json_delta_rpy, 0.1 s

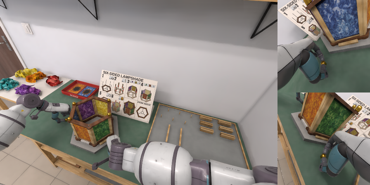R 439 -140 18, 5 3 -100, 91 40 6, 4, tips 24 37 133, 29 69 135, 9 54 87. L 611 234 22, 3 -3 -100, -69 72 -5, 3, tips 24 -40 133, 28 -72 136, 9 -54 83. Base. Camera 105 -287 723, 78 7 -62, 12 -99 5

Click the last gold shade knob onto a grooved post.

{"right": {"position": {"x": -1.2, "y": -0.9, "z": 19.4}, "grip": 0.00, "middle": {"middle_x": 0.0, "middle_y": 0.3, "middle_z": -2.2}}, "left": {"position": {"x": 0.6, "y": 2.0, "z": 22.0}, "grip": 0.00}}
